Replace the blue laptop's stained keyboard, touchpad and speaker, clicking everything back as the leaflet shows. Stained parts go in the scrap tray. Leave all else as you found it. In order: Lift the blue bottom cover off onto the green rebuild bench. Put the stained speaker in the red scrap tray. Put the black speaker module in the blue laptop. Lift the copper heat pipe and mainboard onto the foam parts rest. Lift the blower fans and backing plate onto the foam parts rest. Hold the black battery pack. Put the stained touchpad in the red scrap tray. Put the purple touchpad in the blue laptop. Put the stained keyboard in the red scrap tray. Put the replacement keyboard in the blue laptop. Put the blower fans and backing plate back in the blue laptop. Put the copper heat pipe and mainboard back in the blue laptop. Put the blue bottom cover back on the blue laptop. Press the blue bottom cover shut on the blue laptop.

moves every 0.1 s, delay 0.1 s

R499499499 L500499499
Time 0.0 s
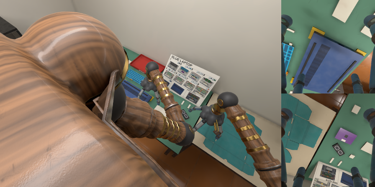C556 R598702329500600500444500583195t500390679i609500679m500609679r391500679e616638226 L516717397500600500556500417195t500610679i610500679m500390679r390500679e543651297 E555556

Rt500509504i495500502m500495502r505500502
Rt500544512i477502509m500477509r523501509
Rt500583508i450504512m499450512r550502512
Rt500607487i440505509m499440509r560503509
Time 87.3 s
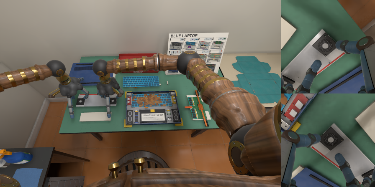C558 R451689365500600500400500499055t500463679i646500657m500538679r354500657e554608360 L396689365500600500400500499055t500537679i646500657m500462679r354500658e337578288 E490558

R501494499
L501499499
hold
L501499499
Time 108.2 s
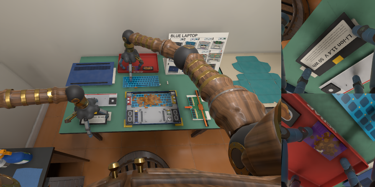C558 R481700438500600501400500500100t500439679i639500663m500559679r363500665e550603361 L424697331500600500400500498143t500583680i616500677m500420679r384500677e339584290 E490558

R502496499i504500496r490500491
R501487499t500501500r493500494
R501476498t500504500i501500499
R501471491r495500496
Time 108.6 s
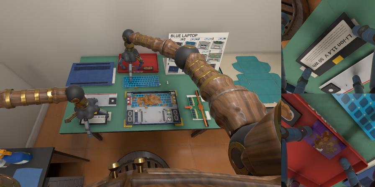C558 R481696438500600502400500500101t500438679i645500658m500559679r358500661e553601362 L424697331500600500400500498143t500583680i616500677m500420679r384500677e339584289 E490558

R502474479t500503500r496500496e520491503
R502481466r498500498e527496501
R503491454r499500499e530505497
R503499446e528511494
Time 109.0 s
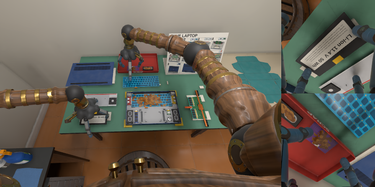C558 R482686427500600503400500500097t500442679i646500658m500559679r354500658e566600362 L424697331500600500400500498143t500583680i616500677m500420679r384500677e339584290 E490558

R503500444e525511493
R502500444498499500500e521511493
R502501444e517511493
R503501444e516511492
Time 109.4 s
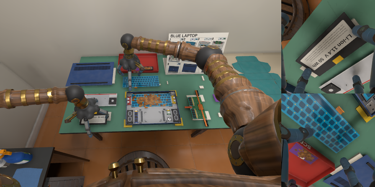C558 R482686403500600503400500500097t500442679i646500658m500558679r354500657e578605358 L424697331500600500400500498143t500583680i616500677m500420679r384500677e339584290 E490558

R506500445e516511492
R512500446e519510491
R520501449497499499500
R530500455
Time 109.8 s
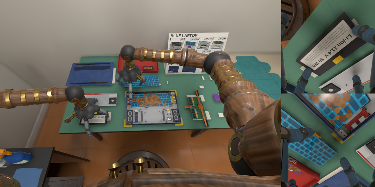C558 R485686380500600502400500500097t500442679i646500658m500558679r354500658e588609354 L424697332500600500400500498143t500583680i616500677m500420679r384500677e339584290 E490558

R539500463
R547501473
R552501483e546497478
R554501491e547492477
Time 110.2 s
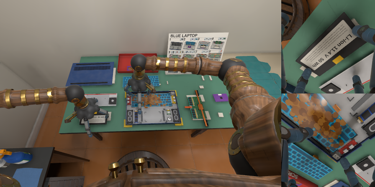C558 R500686367500600501400500499097t500442679i646500658m500558679r354500658e602611347 L424697332500600500400500498143t500583680i616500677m500420679r384500677e339584290 E490558

R555500497e546490475
R556500500499499499500
R555500501
R555500501
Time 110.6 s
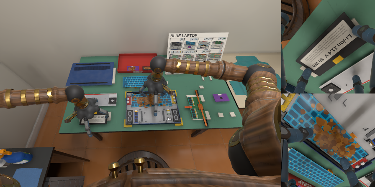C558 R526686365500600500400500498097t500442679i646500658m500558679r354500658e627606331 L424697332500600500400500498143t500583680i616500677m500420679r384500677e339584290 E490558

R555500500
R555500500e535485467
R555500501e532483468
R554499501
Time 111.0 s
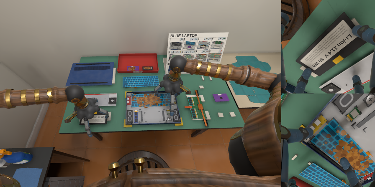C558 R547687365500600500400500498097t500442679i646500658m500558679r354500658e640602319 L424697332500600500400500498143t500583680i616500677m500420679r384500677e338584290 E490558

R554499500
R554499500500499500500
R554499501
R554500501
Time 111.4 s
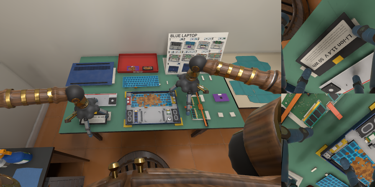C558 R573687365500600500400500497097t500442679i646500658m500558679r354500658e654594299 L424697332500600500400500498143t500583680i616500677m500420679r384500677e338584290 E490558

R554500501e515485472
R554499500e513484474
R553499500
R553499500
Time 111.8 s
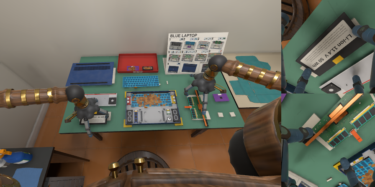C558 R597687366500600500400500497097t500442679i646500658m500558679r354500658e660587285 L424697332500600500400500498143t500583680i616500677m500420679r384500677e338584290 E490558

R553499500
R554499500500499499500
R553499501e505490484
R553499501e504491486
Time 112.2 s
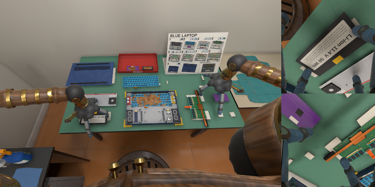C558 R621687366500600500400500496097t500442679i646500658m500558679r354500658e663583275 L424697332500600500400500498143t500583680i616500677m500420679r384500677e338584291 E490558

R554499500e503493489
R541499500
R519498500
hold
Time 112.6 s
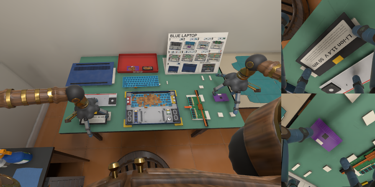C558 R640687366499600500400499496097t500442679i646500658m500558679r354500658e664581271 L423697332500600500400500498143t500583680i616500677m500420679r384500677e338584291 E490558

hold
hold
hold
hold
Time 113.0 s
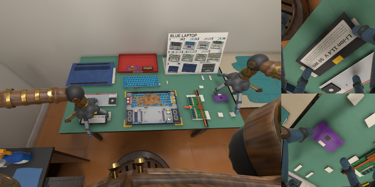C558 R641687366500600500400500496097t500442679i646500658m500558679r354500658e664581271 L423697332500600500400500498143t500583680i616500677m500420679r384500677e338584290 E490558

R498498498
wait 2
R499499499
hold
R499501499
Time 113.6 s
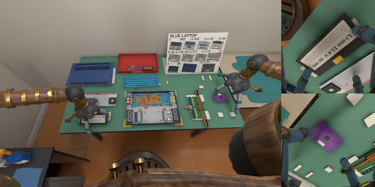C558 R640687366500600500400500496097t500442679i646500658m500558679r354500658e664581271 L424697332500600500400500498143t500583680i616500677m500420679r384500677e338584290 E490558

R500512501
R501522502
R502522501
R501516500
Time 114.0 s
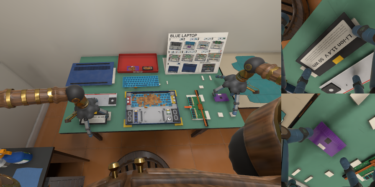C558 R641695367500600500400500496097t500442679i646500658m500558679r354500658e663586272 L424697332500600500400500498143t500583680i616500677m500420679r384500677e338584290 E490558

R500511499
R499507499
R499503499
hold
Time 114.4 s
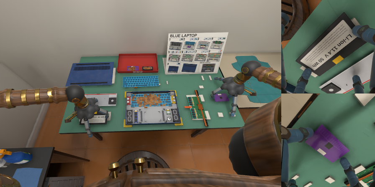C558 R641699367500600500400500496097t500442679i646500658m500558679r354500658e662589273 L423697332500600500400500498143t500583680i616500677m500420679r384500677e338584290 E490558

hold
Rt500503500m500497500
Rt500505500m500494500
Rt500505500
Rt500505500m500494500
Rt500505500m500499500
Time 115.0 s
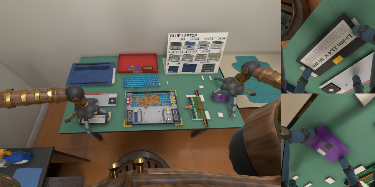C558 R641699367500600500400500496087t500447679i646500658m500554679r354500658e662589273 L424697332500600500400500498143t500583680i616500677m500420679r384500677e338584290 E490558

Rt500505500
Rt500505500
Rt500505498
Rt500505496
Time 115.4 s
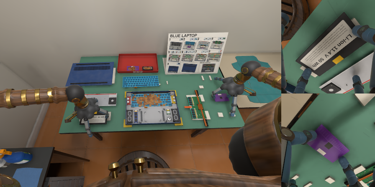C558 R641698367500600500400500496081t500452679i646500658m500553679r354500658e662589273 L424697332500600500400500498143t500583680i616500677m500420679r384500677e338584291 E490558

Rt500507498i498500502m500488497r502500502
Rt500513497i493500506m500476493r507500506
Rt500519494i492500506m500467488
R500500499t500520492i492500506r508500506
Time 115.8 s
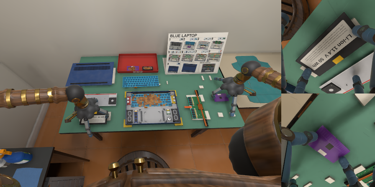C558 R641698367500600500400500496079t500454678i643500660m500553679r356500660e662589273 L424697332500600500400500498143t500583680i616500677m500420679r384500677e338584291 E490558

Rt500522491i492500506m500468488r508500506
R500499499i492500505r508500506
Rt500522492i492500505r508500505
Ri492500505r508500505
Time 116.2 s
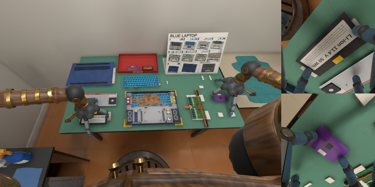C558 R641698367500600500400500496079t500454678i631500669m500552679r367500668e662589273 L424697332500600500400500498143t500583680i616500677m500420679r384500677e338584291 E490558

R500498499i492500505r508500505
Ri491500505r508500505
R499497499i491500504r507500504
R499496499
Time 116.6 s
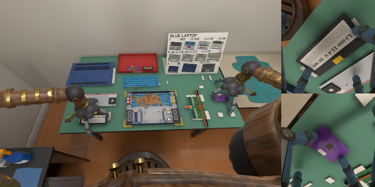C558 R641698367500600500400500496079t500454678i621500674m500552679r377500674e662589272 L423697332500600500400500498143t500583680i616500677m500420679r384500677e338584290 E490558

R499493499t500522491i496500502
R499489499
R499480499e503486500
R499473499
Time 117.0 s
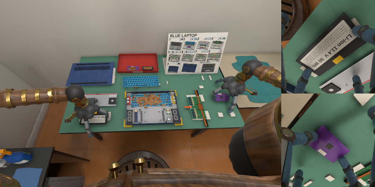C558 R641695367500600500400500496079t500454678i616500677m500553679r380500676e663585272 L423697332500600500400500498143t500583680i616500677m500420679r384500677e338584290 E490558

R500480499
hold
hold
hold
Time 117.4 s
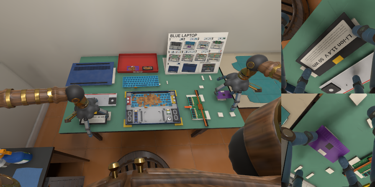C558 R641688367500600500400500496079t500454678i616500677m500553679r380500676e664582271 L424697332500600500400500498143t500583680i616500677m500420679r384500677e338584291 E490558

R484499495
R467498490
R455498486501500501500
R450499484e499504502
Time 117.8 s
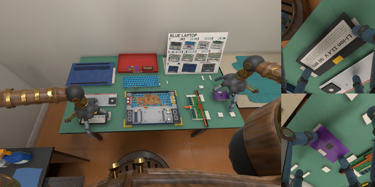C558 R632688365500600500400500496079t500454678i616500677m500553679r380500676e663584271 L423697332500600500400500498143t500583680i616500677m500420679r384500677e338584290 E490558

R448500484
R448499485501500501500
R448499484
R447499483
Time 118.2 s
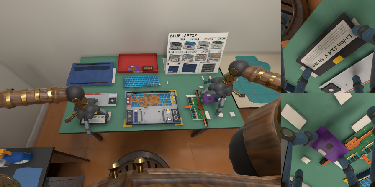C558 R612689360499600502400499496079t500454678i616500677m500553679r380500676e663586272 L424697332500600500400500498143t500583680i616500677m500420679r384500677e338584291 E490558

R447499484500500501500
R448499484t500523490m500468489r501500500
R448499484501500501500e491515522
R448499484501500501500
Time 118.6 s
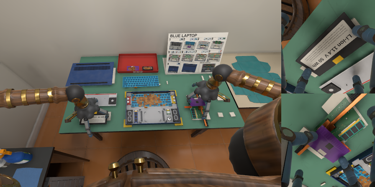C558 R587688352499600503400499497078t500455678i616500677m500553679r381500676e660594281 L424697332500600500400500498143t500583680i616500677m500420679r384500677e338584291 E490558

R448500484500500502500t500522491r503500501
R448499484500500502500
R448499484
R448499484501500501500
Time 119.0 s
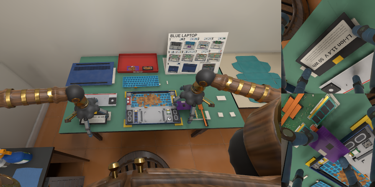C558 R567688347497600503400497497078t500456678i616500677m500554680r383500677e655600289 L424697332500600500400500498143t500583680i616500677m500420679r384500677e338584291 E490558

R448500484
R448500484
R448499484500500501500
R448499485501500501500
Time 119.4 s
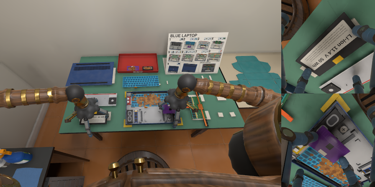C558 R544688341496600504400496497078t500456678i616500677m500554680r384500677e645612303 L424697332500600500400500498143t500583680i616500677m500420679r384500677e338584291 E490558

R449500484501500501500
R453501485501500501500
R468508489
R483513494
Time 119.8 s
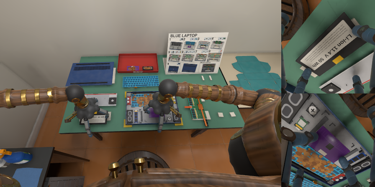C558 R520689334495600506400496498078t500456678i616500677m500554680r384500677e626625318 L424697332500600500400500498143t500583680i616500677m500420679r384500677e339584290 E490558

R494510498
hold
hold
R501499499500500501500
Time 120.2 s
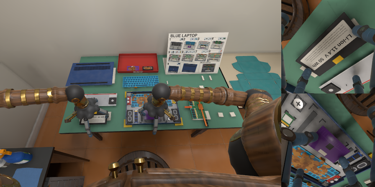C558 R517693333495600506400496498078t500456678i616500677m500554680r384500677e624627319 L424697332500600500400500498143t500583680i616500677m500420679r384500677e339584290 E490558

hold
R501500499
R503505499501500501500
R504511499501500502500
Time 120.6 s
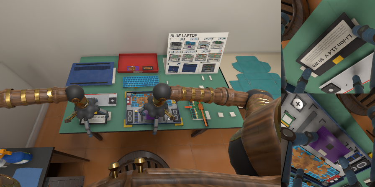C558 R518693333494600506400494498078t500456678i616500677m500554680r384500677e625627317 L424697332500600500400500498143t500583680i616500677m500420679r384500677e339584290 E490558

R503509499
R501505499
R500502499
R501502499
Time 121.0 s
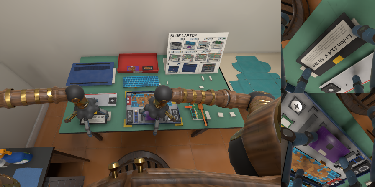C558 R518697333493600506400493498078t500456678i616500677m500554680r384500677e627627315 L424697332500600500400500498143t500583680i616500677m500420679r384500677e338584290 E490558

R502501499
R503500499
R503499499
R503499499
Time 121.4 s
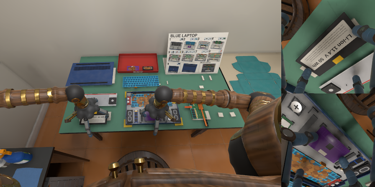C558 R519697333493600506400493498078t500456678i616500677m500554680r384500677e627627315 L424697332500600500400500498143t500583680i616500677m500420679r384500677e339584290 E490558

R502500499500500499500
R501500499500500498500
R500500499500500497500
R500501499
